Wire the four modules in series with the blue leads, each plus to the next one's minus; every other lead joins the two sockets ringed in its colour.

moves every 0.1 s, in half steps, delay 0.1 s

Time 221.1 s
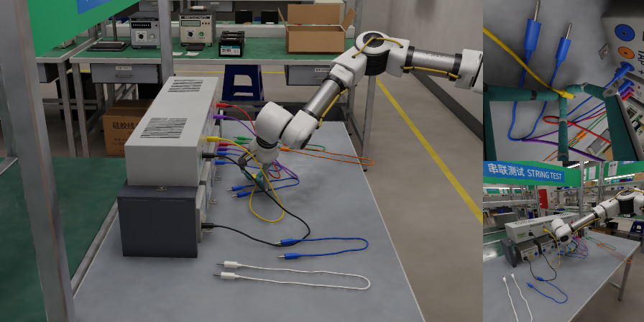C523 R510669609487582556481443580013t500484668i511504697m490504697e591577618

Ri488497496m512497496
Rm511498496
hold
Ri489498496
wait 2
R505484492
R508466487e500482496
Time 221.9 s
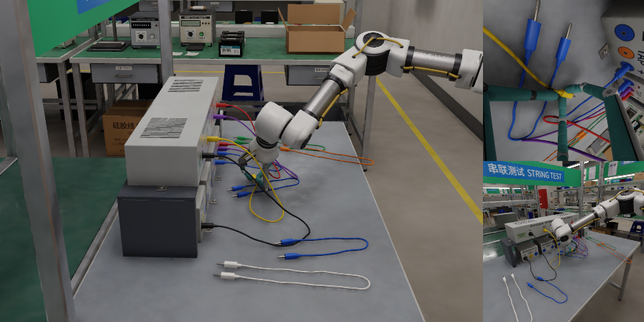C523 R510669608487582556481443580012t500484668i510503696m490503696e591577618

R512436479e504462496
R517410474
R522384466500490500500
R526368465500478500500
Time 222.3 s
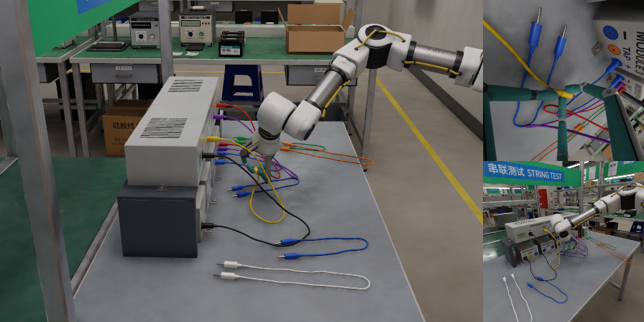C523 R512655604485582555479443579012t500484668i510503696m490503696e592569618

R528360465500464500500e538420536
R528358467500456500500e546420543
R527362471502452500500e551426548
R525368473500450500500e551436548
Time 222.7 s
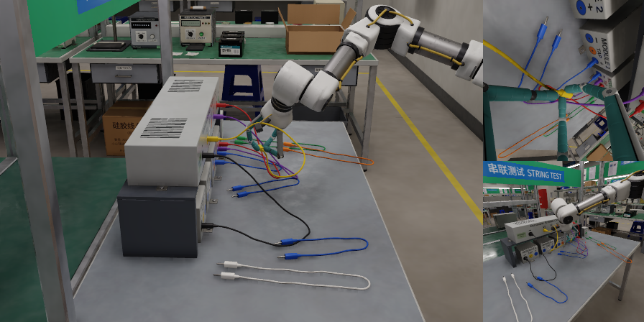C523 R515637600475582551464443574012t500484668i510503696m490503696e599557624

R525376475500448500500e551446548
R523382472500448500500e551452546
R523392460500448500500e546458537
R520404448502448500500e539462526
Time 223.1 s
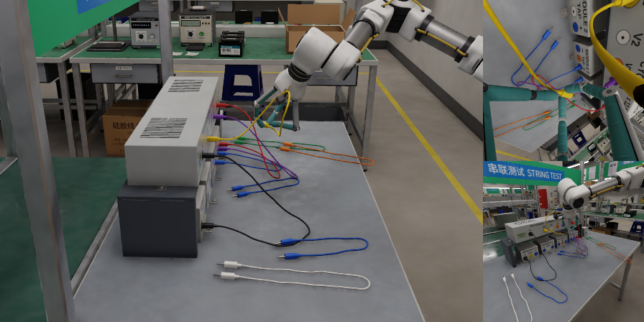C523 R517617594460582541443443559012t500484668i510503696m490503696e607548632

R518418430502448500500
R515434415500448500500
R513448403500448500500
R509462396500448498500
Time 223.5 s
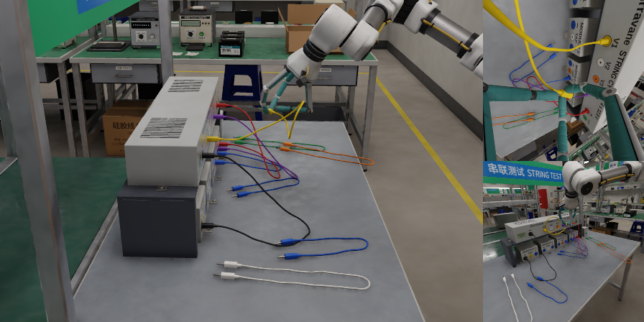C523 R519607581450582529429442541012t500484668i510503696m490503696e611544633

R506470388500446500500e494492483
R501478381500446500500e487496476
R494486373500448500500e481496468
R486494368500450500500
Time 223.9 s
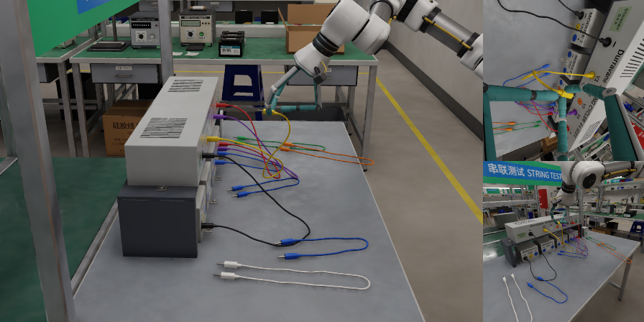C523 R518604562444582514420443519012t500484668i510503696m490503696e609542629

R475506362500456500500
R461518365500464500500
R433528382e445528415
R410540406e444536409
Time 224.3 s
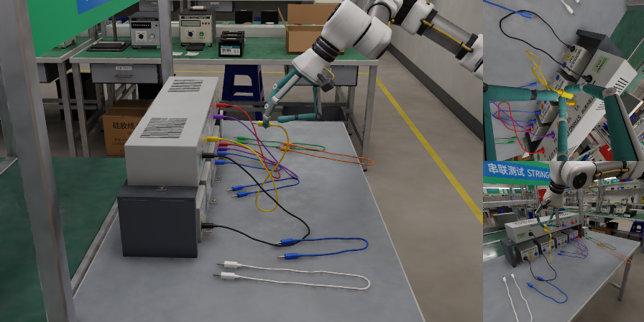C523 R512606543443582504418443505012t500484668i510503696m490503696e602544618

R394556440e445550417
R393576466e449562434
R413600484e456574457
R440622493e463576474
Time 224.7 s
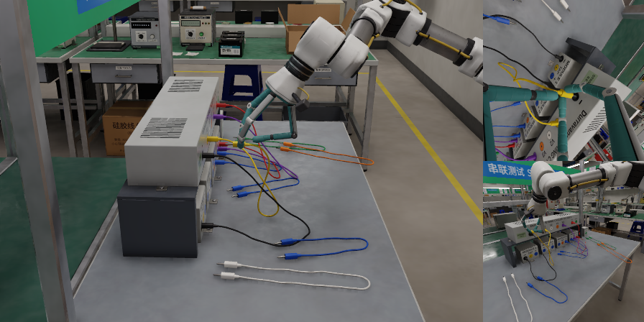C523 R495619536443582503418443504012t500484668i510502696m490503696e594552606

R468636496e471576491
R488644499e476576499
R498650502e478578502
R502648504e479584504
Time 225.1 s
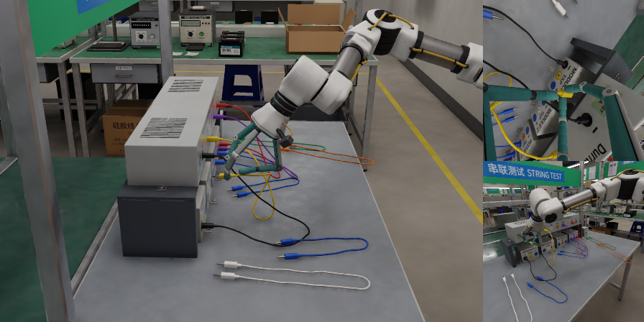C523 R492638536443582503418443504012t500484668i510502696m490504696e590563605

R501632506e484574502
R499608508
R499578506
R502556502
